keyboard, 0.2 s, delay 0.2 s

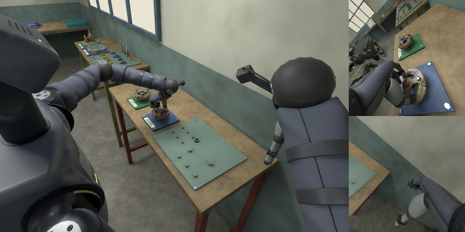R 247 316 303, 0 100 0, 83 0 56, 96, tips 15 -12 123, 21 106 124, 4 106 125, -13 107 122, -28 104 102. L -82 612 879, 0 100 0, 72 0 -69, 17, tips 17 -24 106, 17 -68 107, 6 -44 66, -10 -42 58, -22 -41 53. Base. Camera 672, 0 60 80, 100 0 0

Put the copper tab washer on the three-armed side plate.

L> x6 thumb 0 1 1 index 0 1 2 middle 0 0 9 ring 0 2 9 little 1 2 7
